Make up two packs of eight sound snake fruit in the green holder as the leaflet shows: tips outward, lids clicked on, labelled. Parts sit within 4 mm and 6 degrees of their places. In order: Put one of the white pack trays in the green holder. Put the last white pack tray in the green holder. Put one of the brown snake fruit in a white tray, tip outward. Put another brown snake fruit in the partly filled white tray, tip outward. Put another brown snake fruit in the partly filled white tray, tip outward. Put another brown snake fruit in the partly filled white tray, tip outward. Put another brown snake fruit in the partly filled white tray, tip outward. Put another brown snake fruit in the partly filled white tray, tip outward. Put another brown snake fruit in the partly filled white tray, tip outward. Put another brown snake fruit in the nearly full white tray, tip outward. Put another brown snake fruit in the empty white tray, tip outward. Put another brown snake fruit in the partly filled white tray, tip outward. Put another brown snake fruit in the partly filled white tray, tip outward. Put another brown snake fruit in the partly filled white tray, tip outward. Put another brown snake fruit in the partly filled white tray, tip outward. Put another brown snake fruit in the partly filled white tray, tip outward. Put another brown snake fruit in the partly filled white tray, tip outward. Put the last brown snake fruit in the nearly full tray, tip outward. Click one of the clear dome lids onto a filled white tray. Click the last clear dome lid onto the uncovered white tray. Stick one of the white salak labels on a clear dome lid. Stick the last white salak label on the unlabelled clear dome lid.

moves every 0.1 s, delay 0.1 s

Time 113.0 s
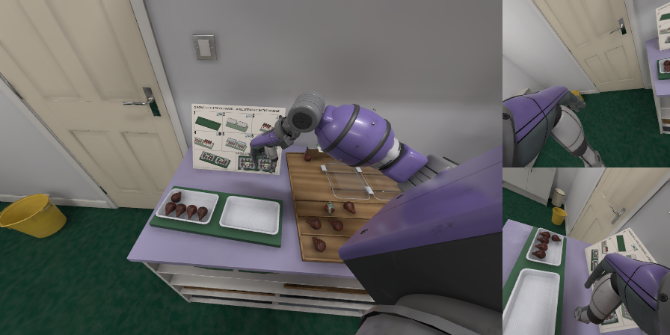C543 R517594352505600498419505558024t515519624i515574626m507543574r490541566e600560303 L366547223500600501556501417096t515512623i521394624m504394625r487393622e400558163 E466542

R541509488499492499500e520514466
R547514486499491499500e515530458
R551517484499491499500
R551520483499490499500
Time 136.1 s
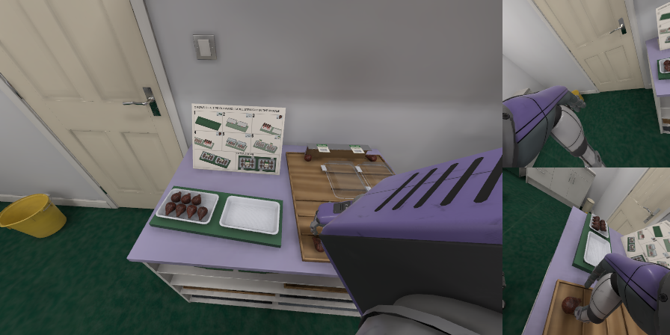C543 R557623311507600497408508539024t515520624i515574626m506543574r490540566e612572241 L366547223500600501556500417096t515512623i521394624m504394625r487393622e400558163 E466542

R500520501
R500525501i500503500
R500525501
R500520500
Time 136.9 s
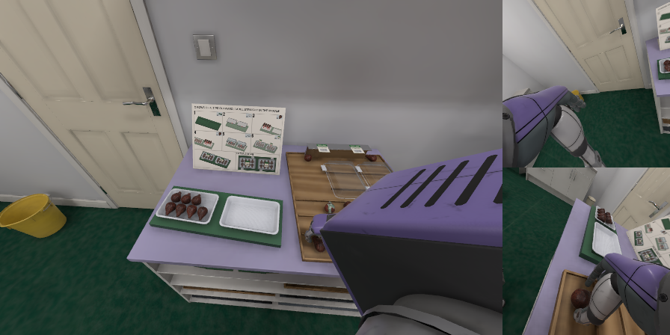C543 R557639311507600497408508539029t515516624i515578626m506543574r490540566e609577241 L366547223500600501556500417096t515512623i521394624m504394625r487393622e400558163 E466542

R500502500
R500500500
hold
Rt500504500i500497500
Rt500506500i500495500
Ri500495500
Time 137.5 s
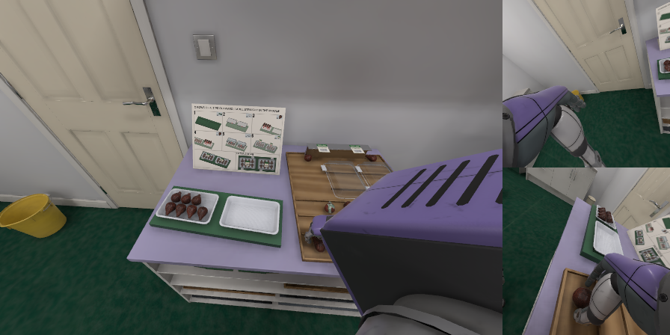C543 R557639311507600497408508540027t515518624i515576626m506543574r490540566e609577241 L366547223500600501556500417096t515512623i521394624m504394625r487393622e400558163 E466542

Rt500505500i500494500
Rt500504500i500494500
Rt500499500i500497500
Rt500503499i500495499
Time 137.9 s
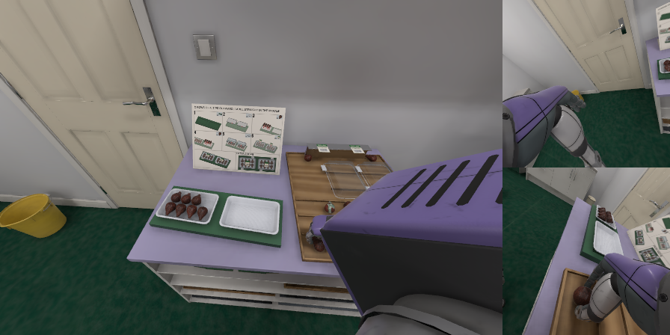C543 R557639311507600497408508540020t515522625i515572626m506543574r490540566e609577241 L366547223500600501556500417096t515512623i521394624m504394625r487393622e400558163 E466542

Rt501508498i501492498m500500497r500500497
R500499500t501513497i501489497
R500493500t501512498m500500497r500500497
R500486500i501489498m500500497r500500497
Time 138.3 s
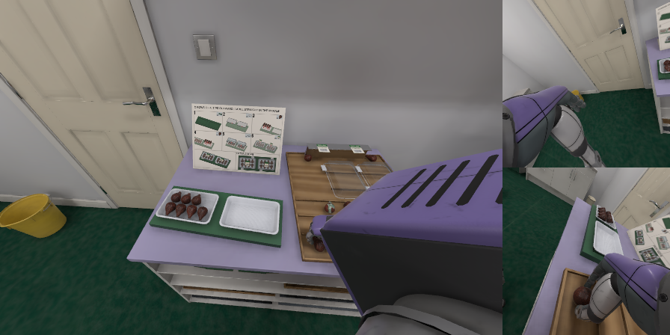C543 R557639311507600497408508540018t515523624i515570625m506543571r490540563e609577241 L366547223500600501556500417096t515512623i521394624m504394625r487393622e400558163 E466542

R500476500m500500497r500500497
R499468502m500500497r500500497
R493469513500502500500m500500497r500500497
R486474526500504500500
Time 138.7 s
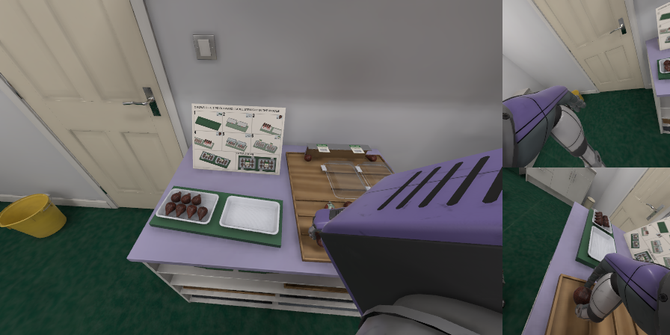C543 R556628312507600497409508540018t515523624i515570625m506543568r490540560e612573243 L366547223500600501556501417096t515512623i521394624m504394625r487393622e400558163 E466542

R479484539500505500500t500511498m500500497r500501497e497509546
R475493544500506500500
R471496546500507500500
R468497544500508500500m500501498r500501499
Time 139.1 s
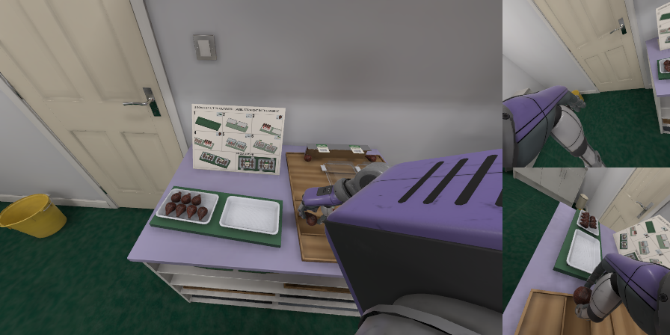C543 R547622328507600496412508547018t515524624i515570625m506543565r490541557e609577265 L366547223500600500556500417096t515512623i521394624m504394625r487393622e400558163 E466542

R464497542501508501500
R461497539501507501500
R457498535501507501500e472508546
R454499532501508500500e464515540
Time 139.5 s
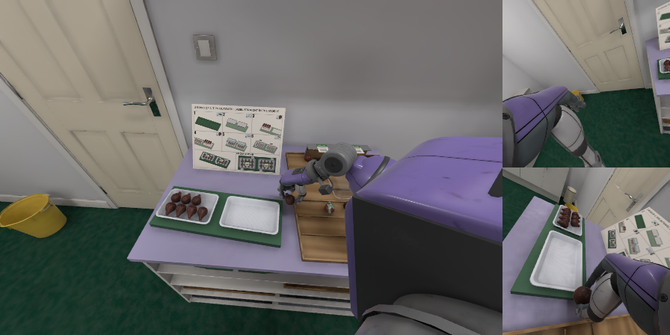C543 R532621346507600495418508556018t515524624i515570625m506544563r490542556e601578287 L366547223500600500556500417096t515512623i521394624m504394625r487393622e400558163 E466542

R451500526500508501500
R448499521501507501500
R445501514501507501500
R444501509501507500500
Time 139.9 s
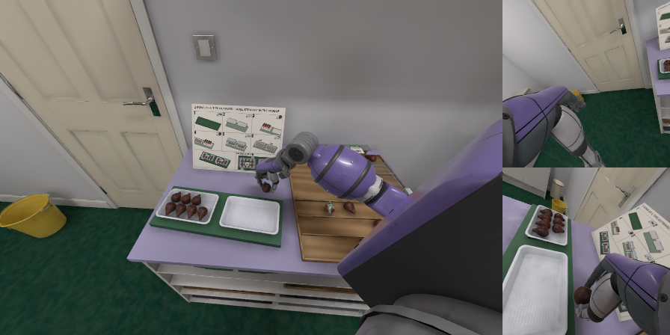C543 R512621357506600495425508565018t515524624i515570625m506544563r490542556e582585300 L366547223500600500556500417096t515512623i521394624m504394625r487393622e400558163 E466542

R443502503501507500500
R444502499501507500500
R444502494500507501500
R444502491500507501500
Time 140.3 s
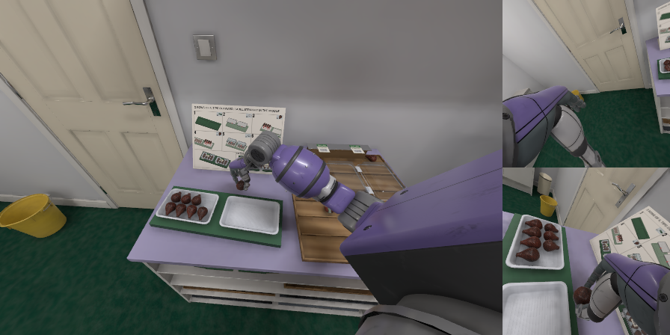C543 R488621358506600494432508573018t515524624i515570625m506544563r490542556e560592305 L366547223500600500556500417096t515512623i521394624m504394625r487393622e400558163 E466542

R446503487501507500500
R450503486501507500500
R461502487501505500500
R473501491501504501500
